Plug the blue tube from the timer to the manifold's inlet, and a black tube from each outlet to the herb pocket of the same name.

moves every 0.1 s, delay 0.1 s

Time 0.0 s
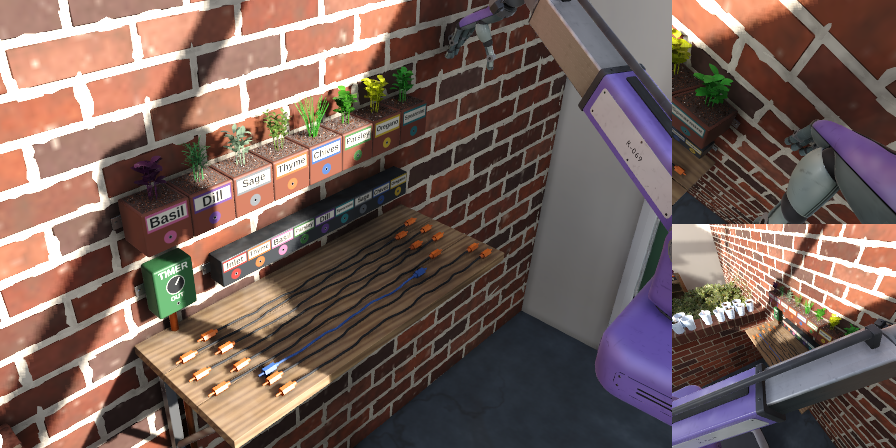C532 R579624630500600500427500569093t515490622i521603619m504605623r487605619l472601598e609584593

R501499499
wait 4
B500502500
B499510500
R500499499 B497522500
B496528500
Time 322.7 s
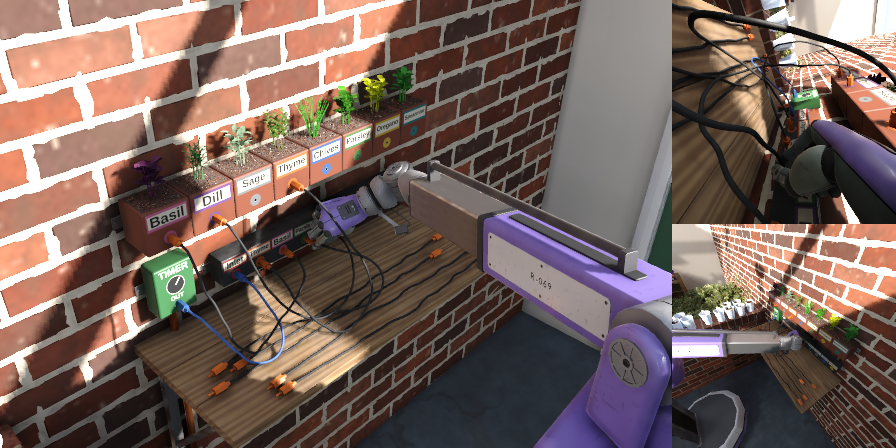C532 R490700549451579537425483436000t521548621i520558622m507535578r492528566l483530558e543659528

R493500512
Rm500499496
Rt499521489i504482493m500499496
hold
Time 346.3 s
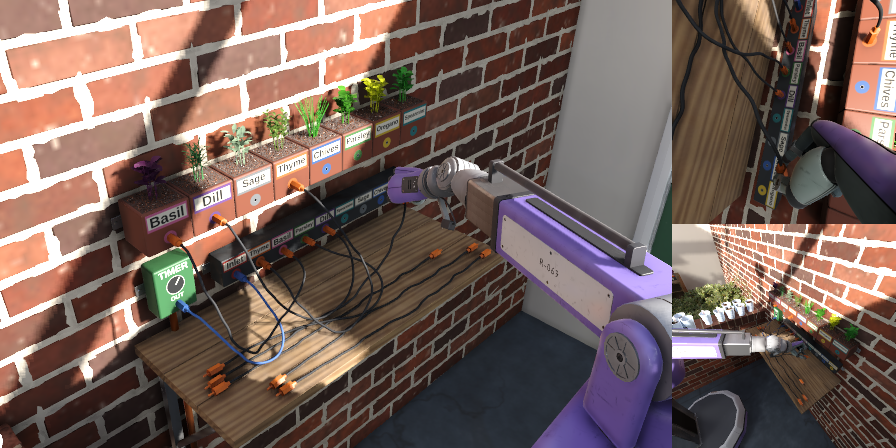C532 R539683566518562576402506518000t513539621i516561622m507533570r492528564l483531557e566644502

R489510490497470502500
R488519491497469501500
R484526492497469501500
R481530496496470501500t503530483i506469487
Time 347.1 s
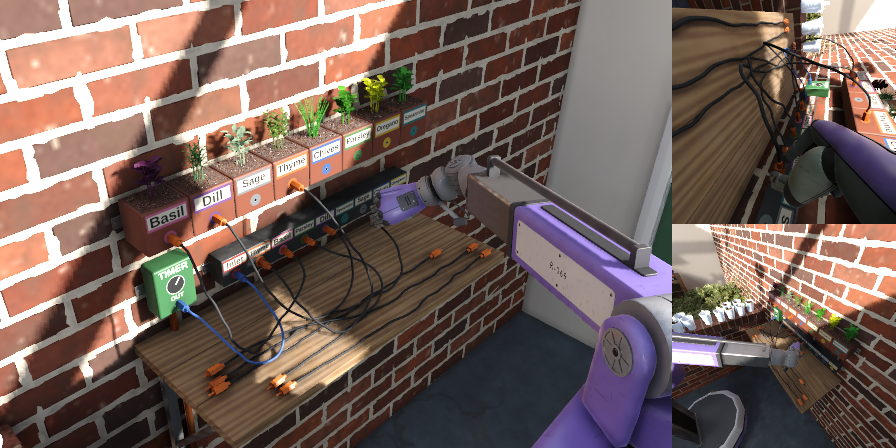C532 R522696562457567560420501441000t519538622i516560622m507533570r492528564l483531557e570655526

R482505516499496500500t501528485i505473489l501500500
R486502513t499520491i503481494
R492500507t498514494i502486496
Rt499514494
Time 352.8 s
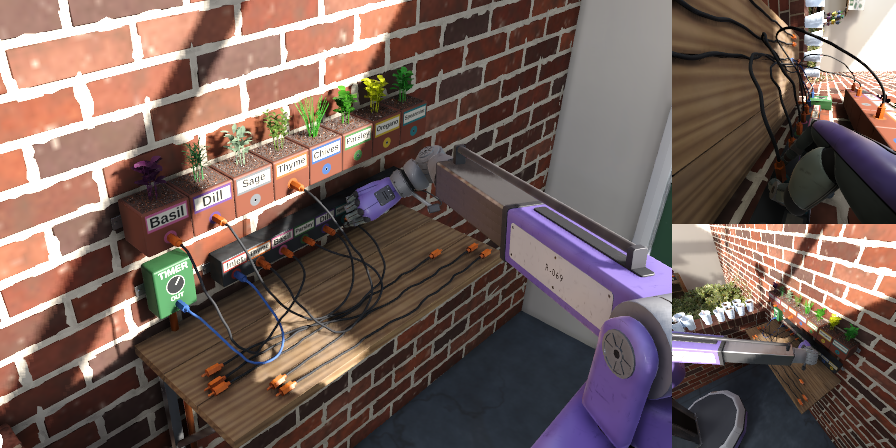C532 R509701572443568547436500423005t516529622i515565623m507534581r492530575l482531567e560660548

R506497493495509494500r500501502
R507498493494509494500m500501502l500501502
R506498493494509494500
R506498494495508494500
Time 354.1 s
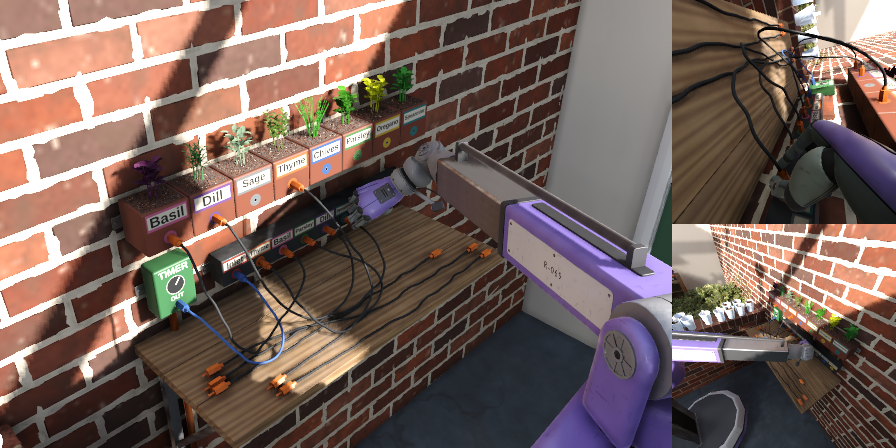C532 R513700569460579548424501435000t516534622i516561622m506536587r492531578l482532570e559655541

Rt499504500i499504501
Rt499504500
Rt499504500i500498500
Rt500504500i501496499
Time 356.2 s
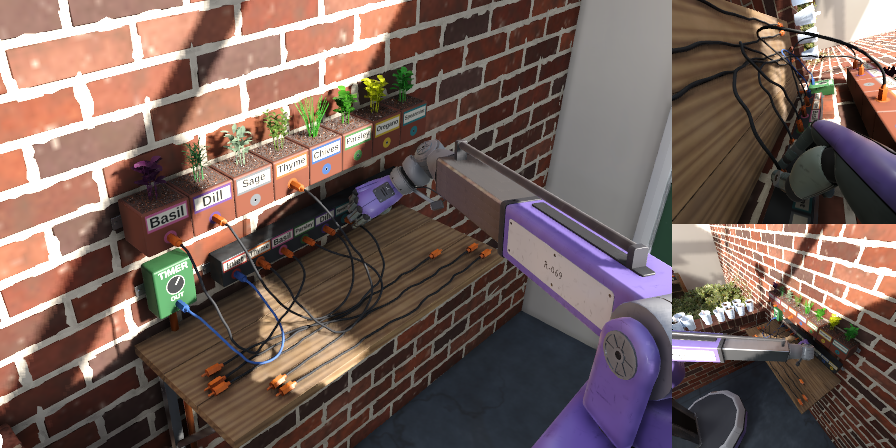C532 R513700570461579547424501435000t517542622i516559622m506536585r492530575l483531566e558654543

R494501508t500519491i503482494m500498496r500499496
R493501509t499521490i503481493m500498496r500499496l501500496
R492501511t499524488i503479492m500499496r500499496
R492501511t499524488i503478492m500499496r500499496l501500497
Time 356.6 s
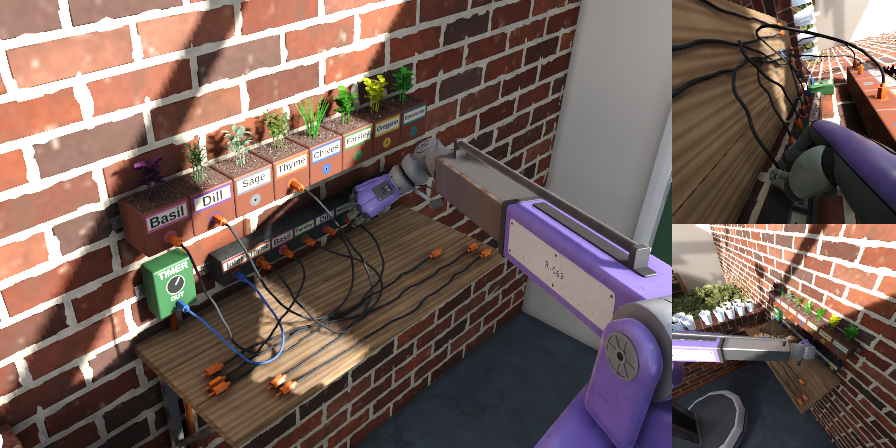C532 R512700570460579547424501435000t520542622i518559622m507535581r492529571l484530562e558654544

Rm500499496r500499496l500500498
Rm500499496r500500496l500500498
R493502510m500499496
hold
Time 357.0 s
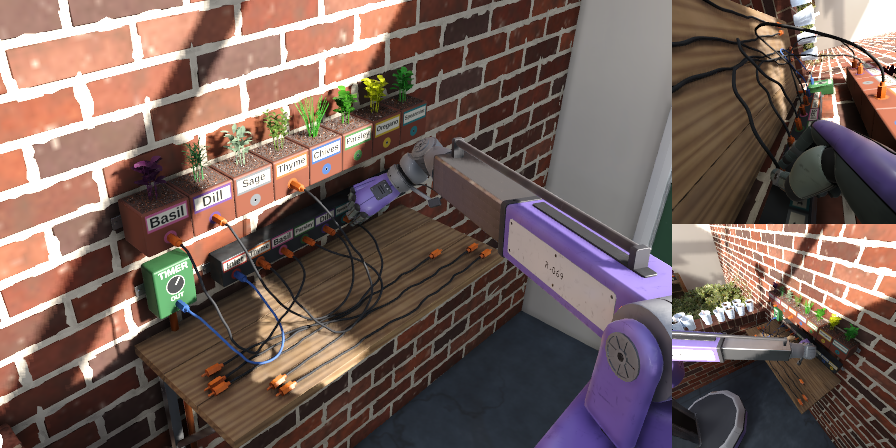C532 R511700571460579546424500435000t518542622i516559622m506534577r492528567l483530558e557654545

Rm500499496r499500497l500501499
Rm501499496
hold
R497501507m500500497r500501498
R499499503
R501499500
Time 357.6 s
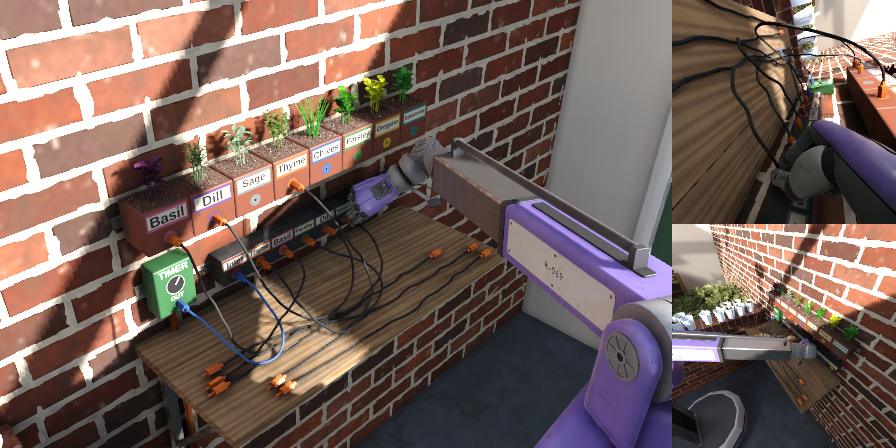C532 R511700571460579546424500434000t518542622i516559622m507533572r492528564l483531556e557654545

R502498498
R502498498t500521490i504480493m501500500r500500501l500500502
Rt499508495i502491497m500500505r499501504l501500507
Rt498493499i499503501m500500510r500501506l500499509
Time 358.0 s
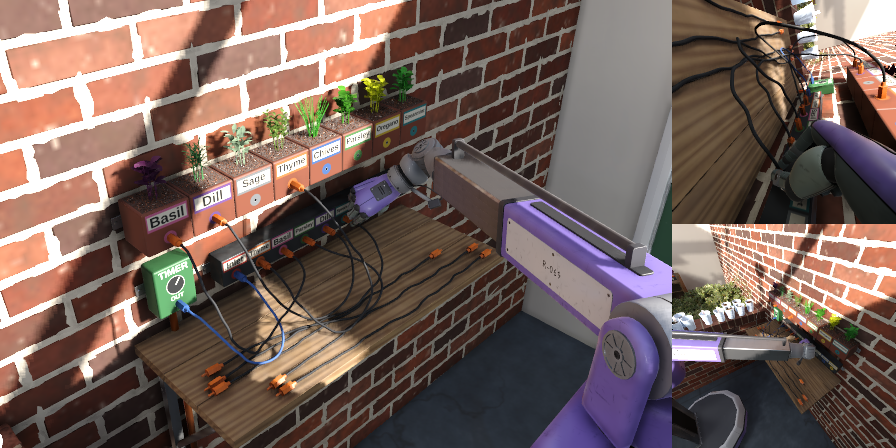C532 R512700571460579547424501435000t517542622i517558622m507533571r492529564l483531556e557654543

Rt498487500i494508501m500501509r499502511l500501512
Rt498486500i496508501
Rt499491500i497506500m500503508r499501507
R502495498t500497500i498502500
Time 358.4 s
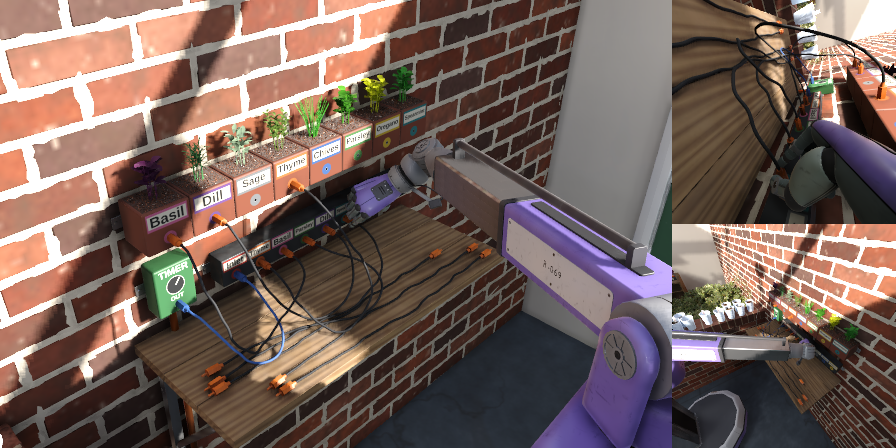C532 R512699570460579548424501435002t515532622i517564623m507534580r491531575l482531567e558654543

R504489495m499502505r500500501l500501502
R509478490500501500500i500499500
R514466486500502500500
R522458482501508500500
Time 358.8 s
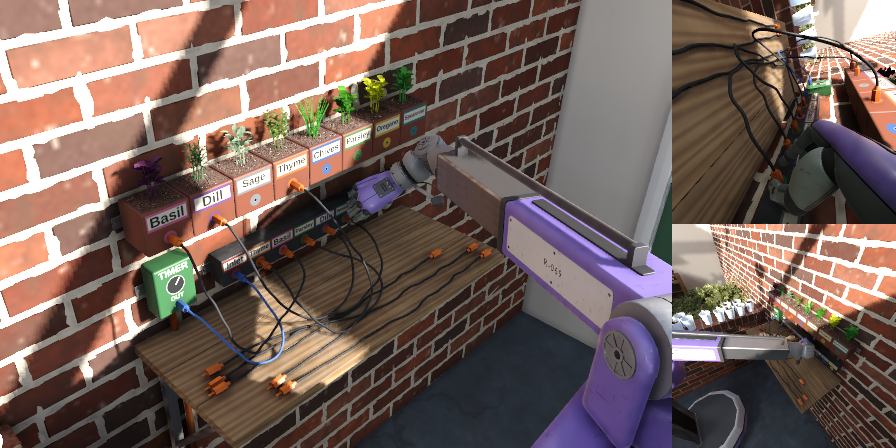C532 R513696569461579548423501436007t515529622i515566623m506536586r491531579l482532570e559651541

R530454481504516500500
R534461482505523499500
R533472487506527499500
R530486493507529499500
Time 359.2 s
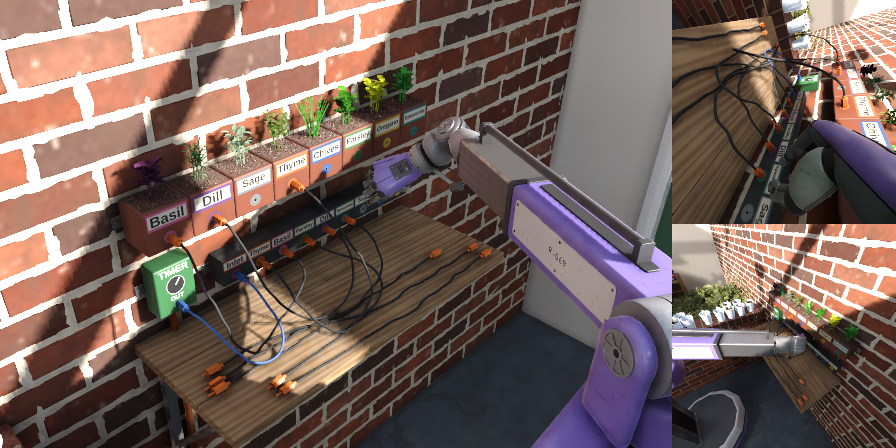C532 R524680562471577557413503450007t515529622i515566623m506536587r491531579l482532570e567637526

R527497498507530499500
R525504501507530499500
R524508502507530499500
R523511503507531499500
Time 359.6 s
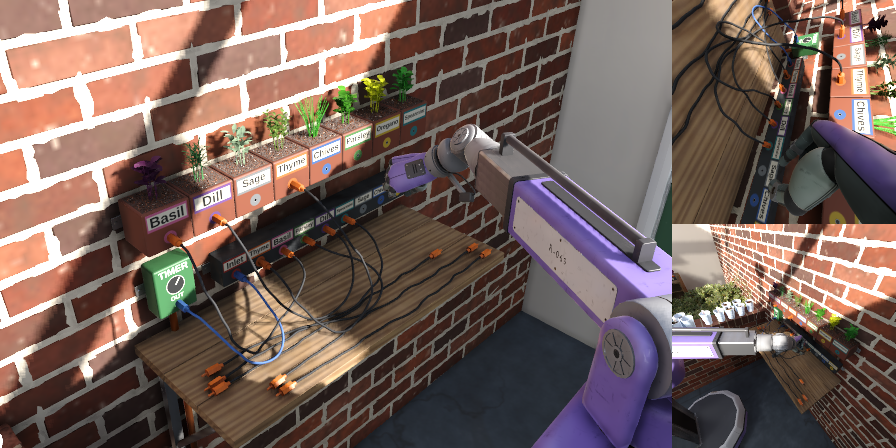C532 R535677561496572569401507488007t515529622i515566623m506536587r491531579l482532570e570635509

R522513504507531498500
R521515505507529498500
R519516505507527498500
R517518505506525499500
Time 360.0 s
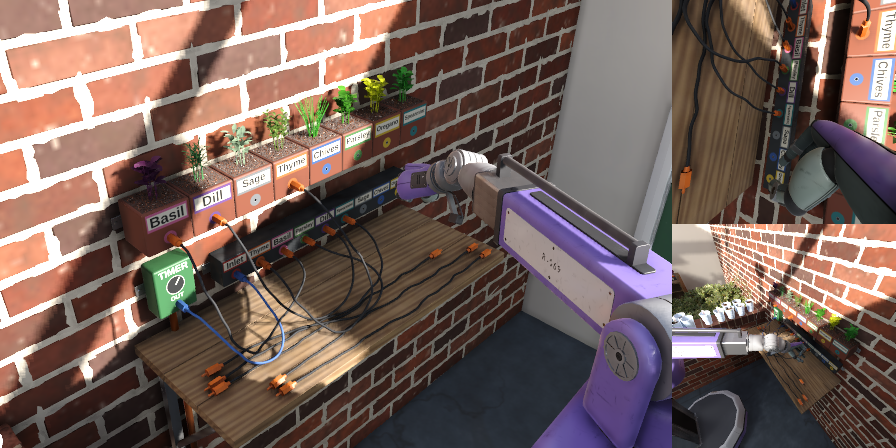C532 R546682563526566571404508528007t515529622i515566623m506536587r491531579l482532570e567641499

R515520505506523499500
R515525505505522499500
R514530505505520499500
R512534505504517499500
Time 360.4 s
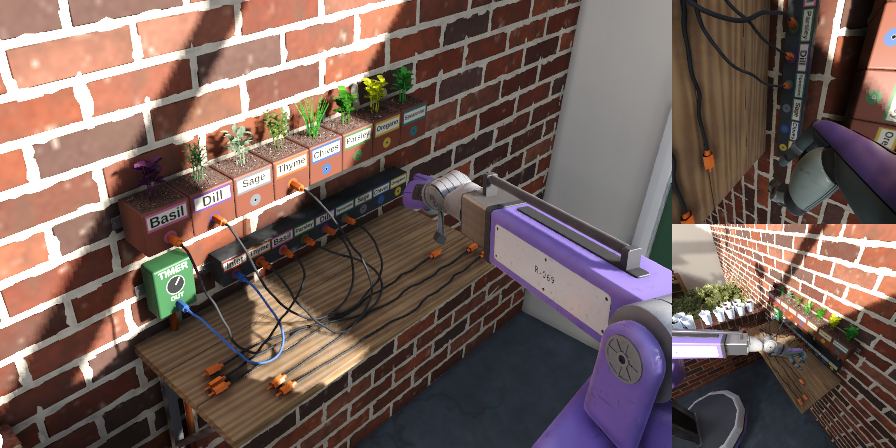C532 R553689565548561564418505557007t515529622i515566623m506536587r491531579l482532570e561650496

R509534504503513499500
R505530502502508499500
R502525501
R501517500
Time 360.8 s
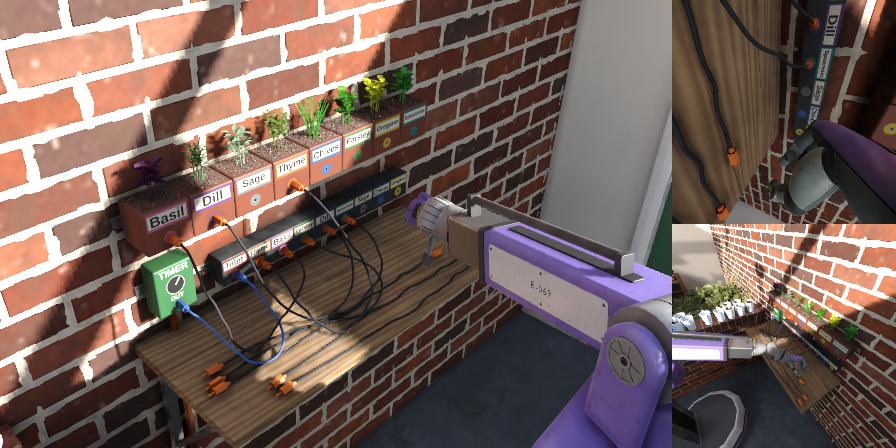C532 R557701566559557557429503571007t515529622i515566623m506536587r491531579l482532570e557662497

hold
hold
hold
hold
hold
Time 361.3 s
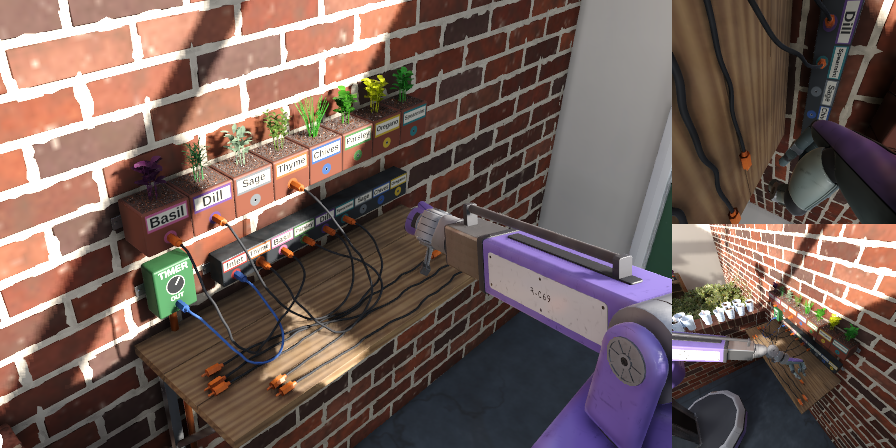C532 R557706566560557556430503571007t515529622i515566623m506536587r491531579l482532570e557666497

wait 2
R500516499500501500500
R500531499500502500500
R500534499
R500525500
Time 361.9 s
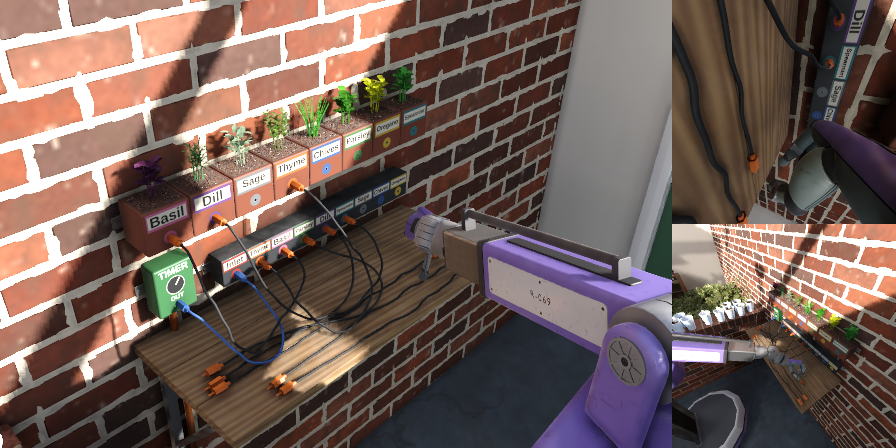C532 R557711566561557555431503572007t515529622i515566623m506536587r491531579l482532570e556670498

R501516499
R501511500
R501507499
hold
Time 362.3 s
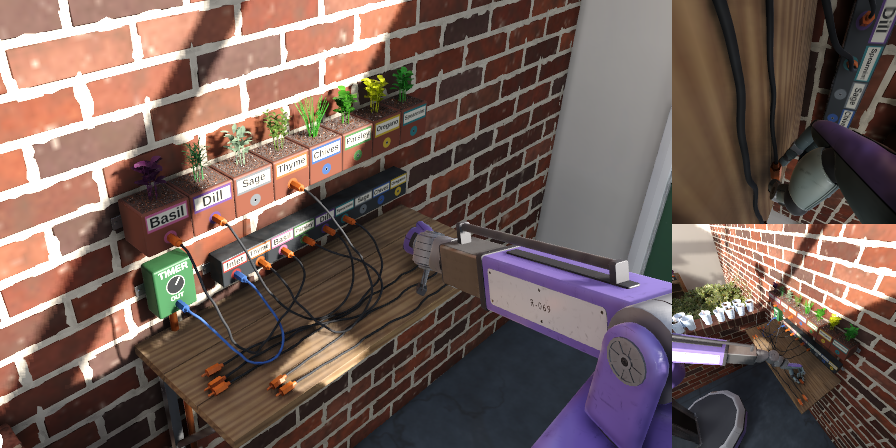C532 R557719566561557555431503572007t515529622i515566623m506536587r491531579l482532570e556677498

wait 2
Rt500503500i500496499
Rt500505500i501495499
Ri500496499
Rt500504500i500501500
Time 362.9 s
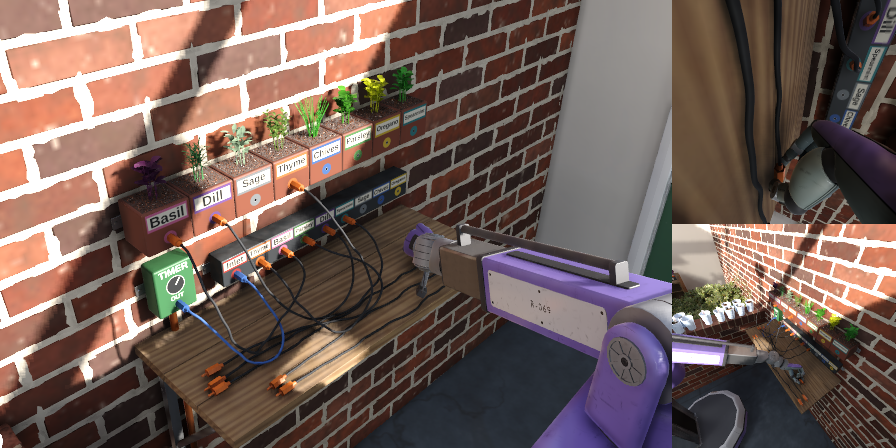C532 R557720566561557555431503572004t515531622i516563622m506536587r491531579l482532570e556678498

Rt500504500
Rt501503499i500503501r500500499
R500500500t501508497i500497500m500499496r500499496l501499498
Ri501495499m501498496l501499496
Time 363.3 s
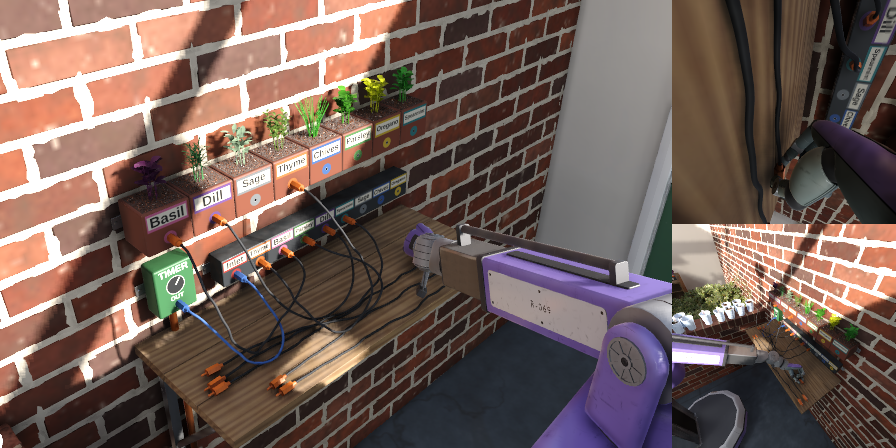C532 R557720566561557555431503572000t515535622i516564622m506536587r491531579l482532570e556678498

R500498500t501508497i501492498m501498496r500499496l502499496
R500495500t501509497i501491498m501498496r500499496l502500496
R501492500t501508498i501492499m500498496r500499496l502500496
R501490500m500499496r500499496l501499496
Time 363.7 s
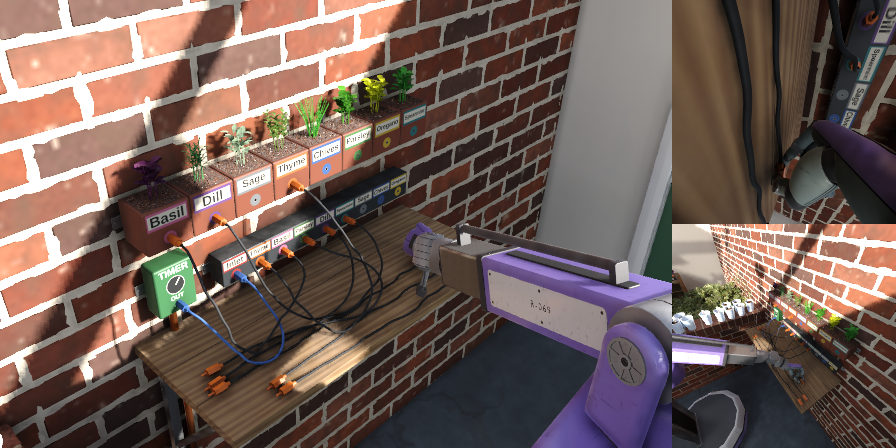C532 R557719566561557555431503572000t515537621i516564622m507534582r491530575l483531565e556677498

R501491499m500499496r500499496l500499496
R500494499t500509497i501491498m500499496r500499496l500499496
Rm500499496r500499496
Rm500499496r500499496l500500498
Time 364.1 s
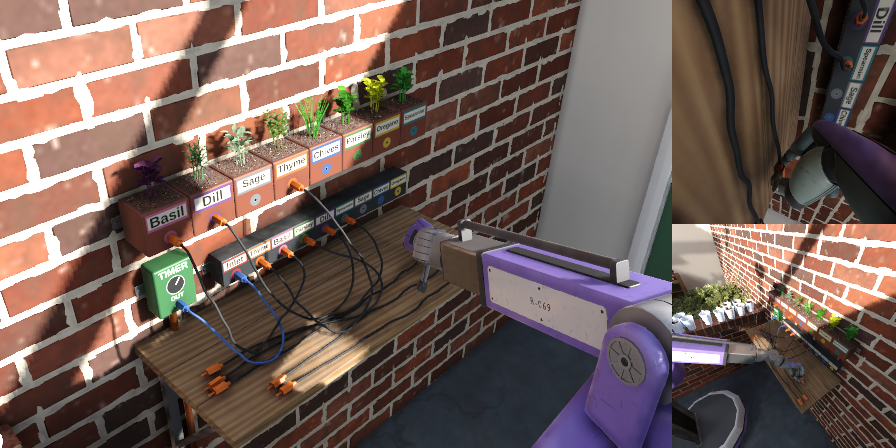C532 R557716566561557555431503572000t515537622i516563622m507533577r492529570l483530560e556675498

Rt501509497m500499496r500500496l500501498
hold
Rm500500497r500500497
Rr500500497
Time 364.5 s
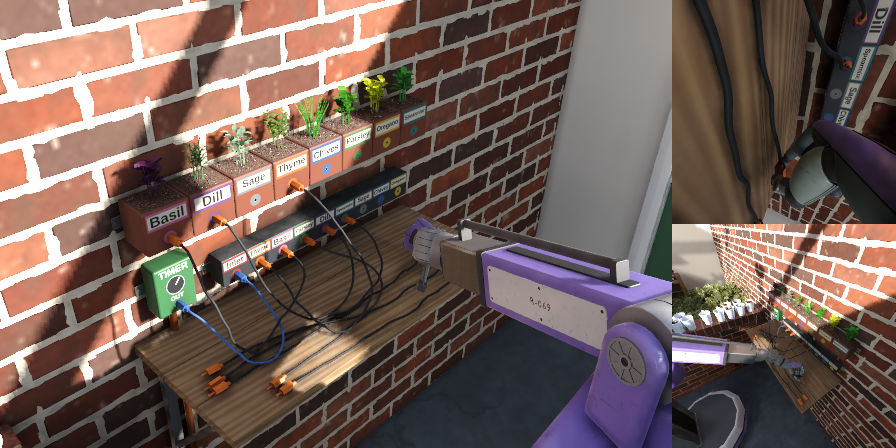C532 R557716566561557555431503572000t515537622i516563622m507532573r492528566l483531557e556675498

hold
R501498500t501511496i502491498m500501499
R501491500t501514495i502488497r500501498
R500482500499499500500i502487497
R498470499499494500500m500500499
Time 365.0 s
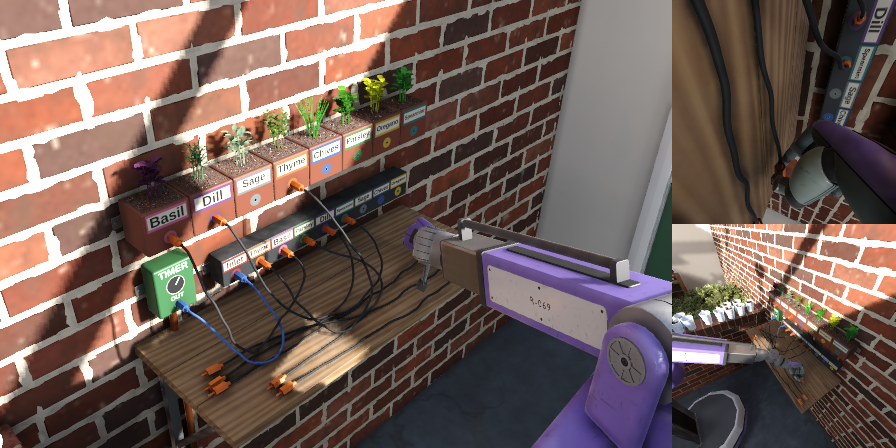C532 R557715566561557555431503572000t515538622i516563622m507533571r492529565l483531556e556674498

R497465498498488500500r500500498
R496468497498484501500t501516493i502485496
R495477497498482501500t502520491i503483495
R495485498499483501500t502523489i503479493
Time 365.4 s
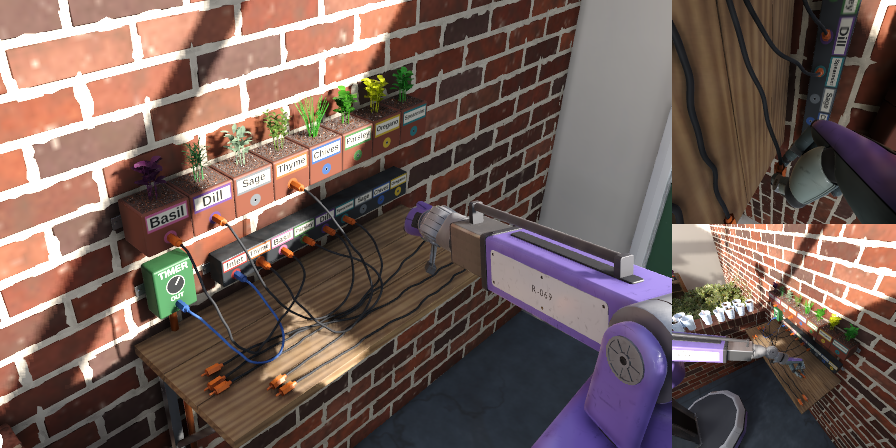C532 R555704565553559561422505563000t515538622i516562622m507533570r492529564l483531556e560663497

R496489499499484500500t503525488i504476492
R496493499499485500500t504528485i505473490
R497496499499485501500t504530483i505471488
R496497498499484501500
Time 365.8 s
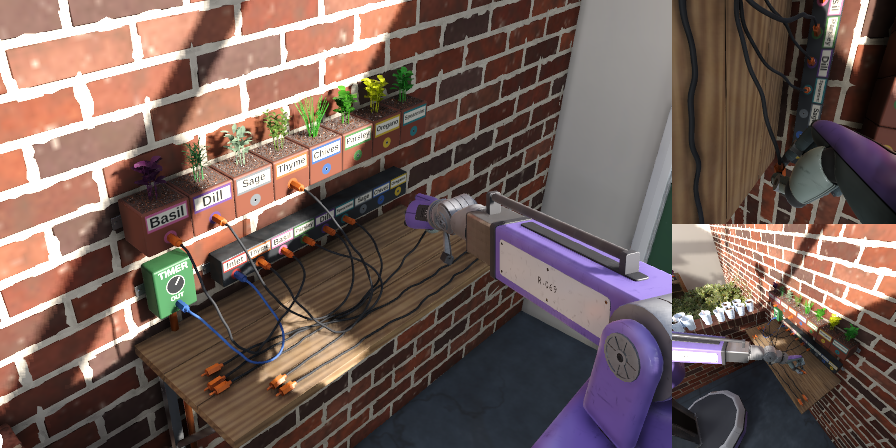C532 R553700565541560569412505547000t515538622i516561622m507533570r492529564l483531556e566659497

R495497498498482501500
R493498498498478501500
R491498499498474501500
R490499500498471502500
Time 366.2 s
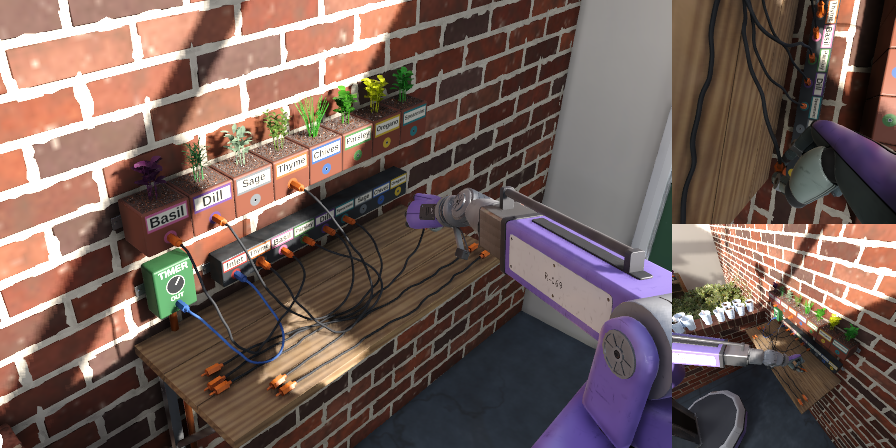C532 R550699565521562575403506523000t515539621i517561622m507533570r492529564l483531556e573657499

R489499501498470502500
R488501502498469502500
R487501504498469502500
R484502507498469501500
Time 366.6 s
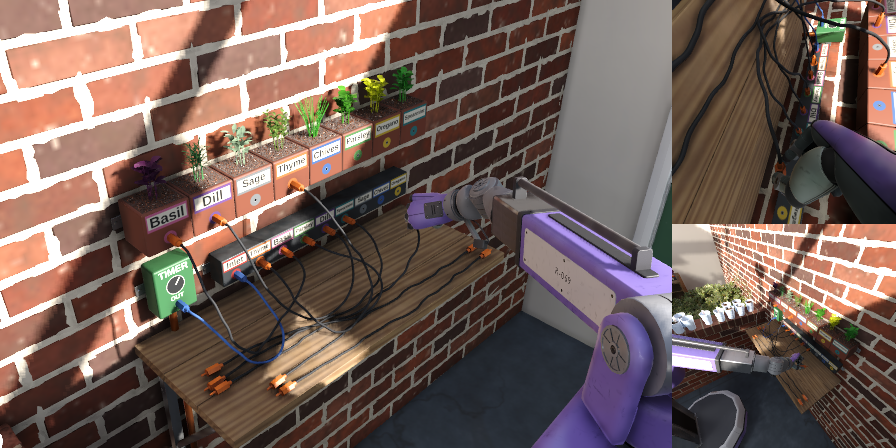C532 R546699565495563577401504490000t515539621i517562622m507533570r492529564l483531556e581657509

R480502511497470501500
R473503519497472501500
R469503526497475501500t506529484i504470487
R470502527498482501500
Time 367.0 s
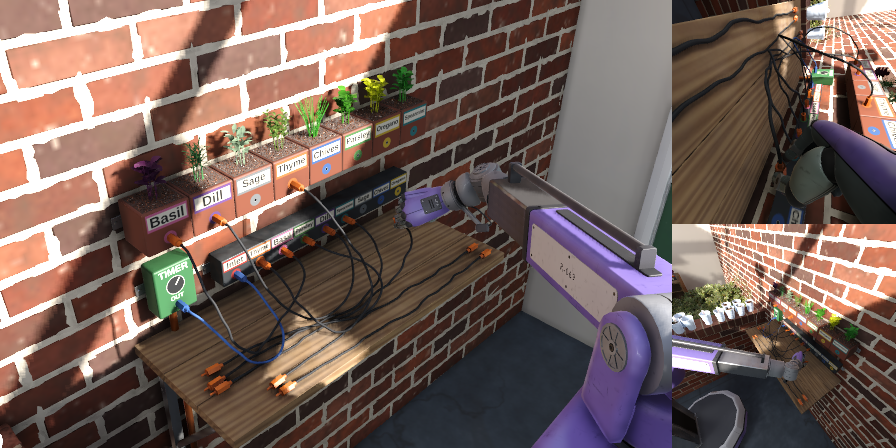C532 R536699569461565566414501448000t514540621i517562622m507533570r492529564l483531556e581659528

R475501523499490500500
R481500517500496500500t506526487i504473490
R485499512t504518492i502482495r500500498l501500500
R492499507t502513495i501488497
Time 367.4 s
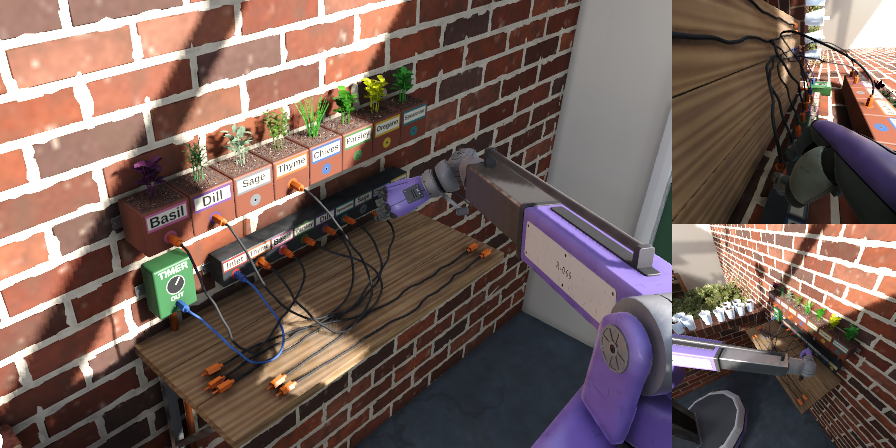C532 R527700577451566557424500435000t515539621i516562622m507533570r492529564l483531556e574660545

Rt501512495
hold
Rt501514494l500500501
hold
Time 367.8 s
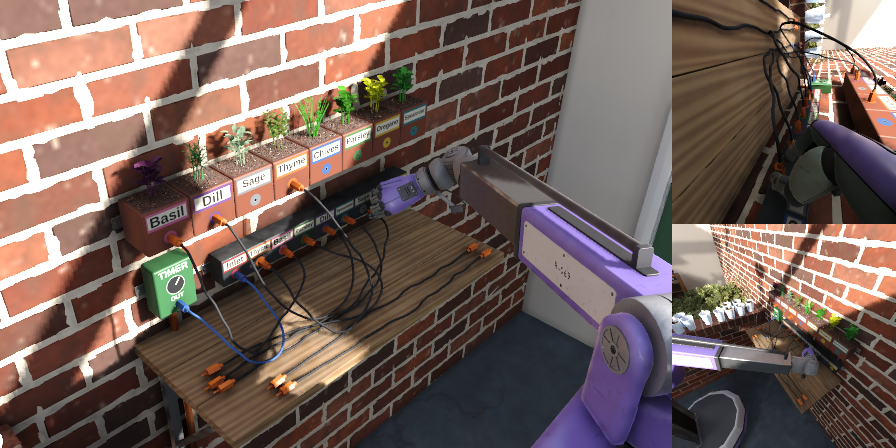C532 R524700580451566557424500434000t517538622i516562622m507533570r492529564l483531556e572660547

hold
hold
Rt500514494
hold
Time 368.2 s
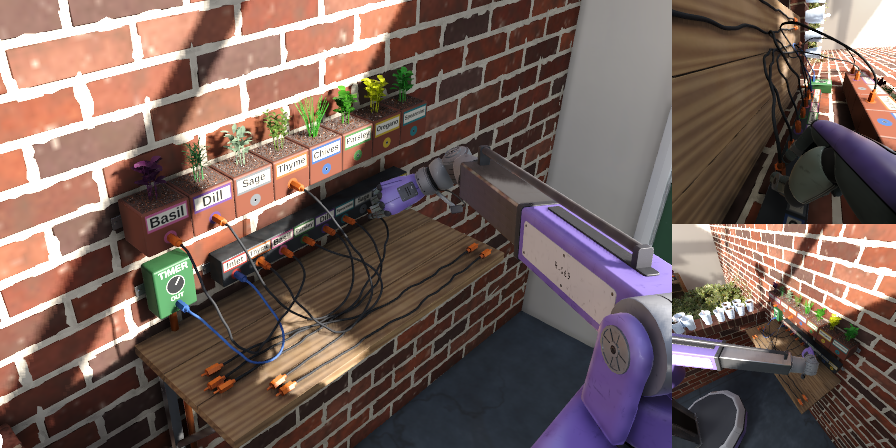C532 R524700580451566557424500435000t517538622i516562622m507533570r492529564l483531556e572660547

hold
hold
hold
hold
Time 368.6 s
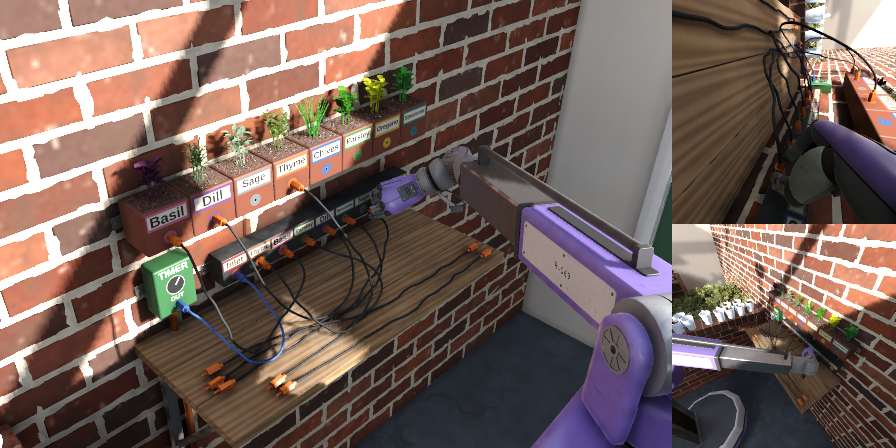C532 R524700580451566557424500435000t517538622i516562622m507533570r492529564l483531556e572660547

hold
Rt499514494i502488497
R500499500500498500500
R499499500501495501500
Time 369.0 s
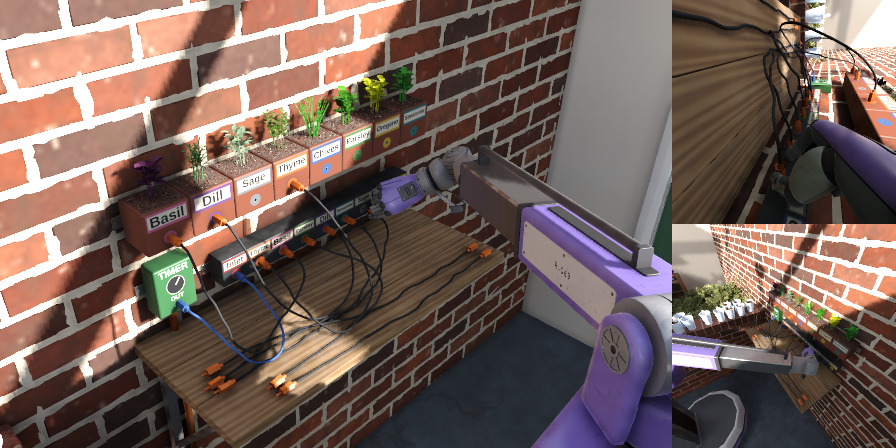C532 R524700580451566557424500435000t517538622i516562622m507533570r492529564l483531556e572660547

R498499501501495501500
R497499502
R497499503500499500500
R496499503
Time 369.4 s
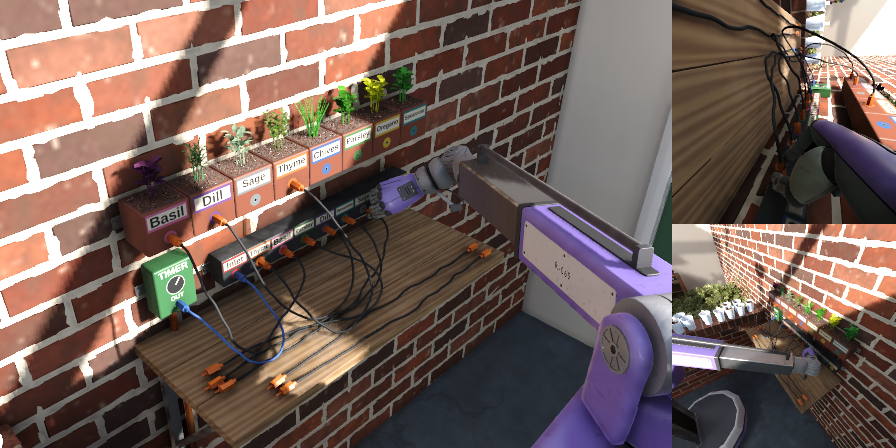C532 R523700581447565555428500431000t516539621i516562622m507533570r492529564l483531556e572660550

R497499504
R497499504
R497499503t500515494i502485496
Rt501517492i503481494
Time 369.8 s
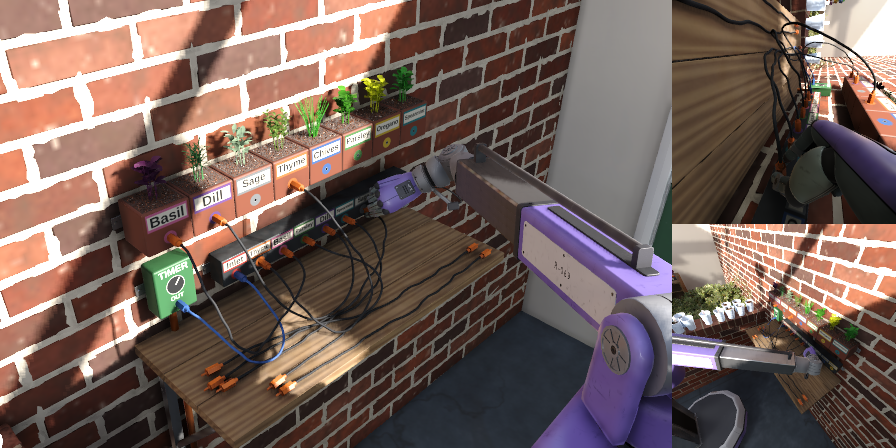C532 R522700582447565555428500431000t516539621i516562622m507533570r492529564l483531556e571660551

Rt501520491i504478493
Rt501523488i504475491
Rt501526486i504472489
Rt502529484i502469487
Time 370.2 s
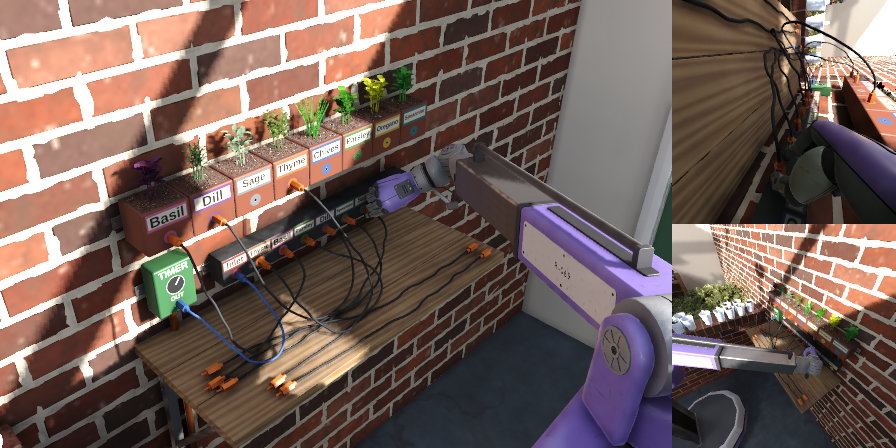C532 R521700582447565555428500431000t517539621i520562623m507533570r492529564l483531556e570660552

hold
hold
Rt503528485
hold
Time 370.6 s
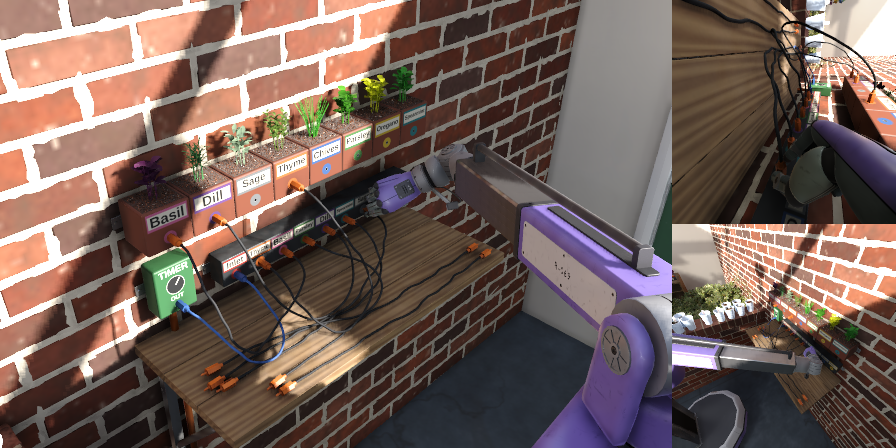C532 R521700582447565555428500431000t516540621i516562622m507533570r492529564l483531556e570660552

R499500504500498500500t502526486i505470488
R498501506500495500500
R498501507500493501500i505471489
R496501507500493501500
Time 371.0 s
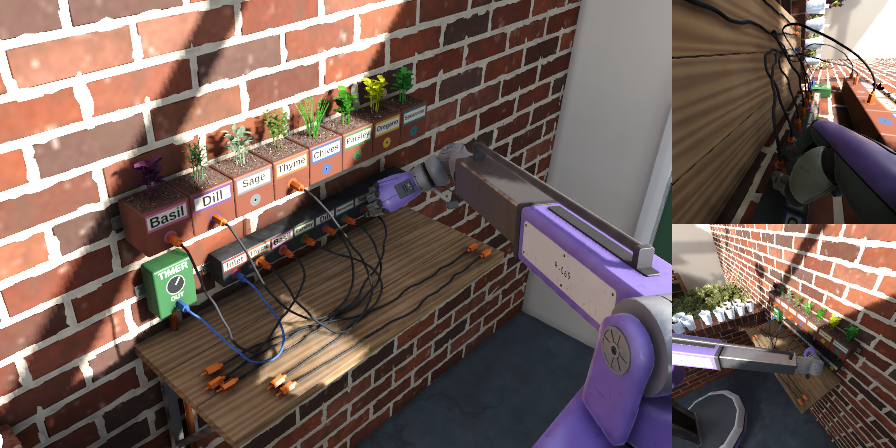C532 R521701583446565553430500429000t517540621i517562622m507533570r492529564l483531556e571661554

R496501506500494500500t501524487
R496500505501495500500
R496500504501497500500t499522489
hold
